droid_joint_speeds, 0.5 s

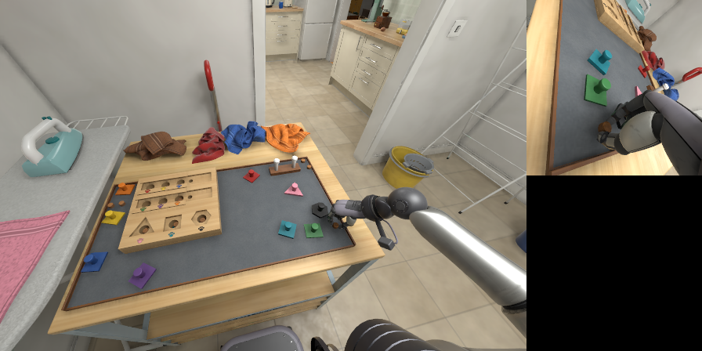R joints 116 110 61 125 -79 -57 -34, 362 -295 883, 3 2 -100, 71 71 3, 5, tips 13 26 105, 13 52 105, 5 37 58, -8 34 52. Torso joints 729. Base. Head -12 47. Camera 128 -20 1401, 67 -15 -73, -21 -98 0

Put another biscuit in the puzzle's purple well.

[0.04, -0.69, -0.01, 0.20, -0.21, 0.34, 0.58, 1.00, 0.000, 0.000, 0.000, 0.000, 0.000, 0.000, 0.000, 0.000, 0.000, 0.000, 0.002, -0.002, 0.000, 0.000, 0.000, 0.000, 0.00, 0.00]
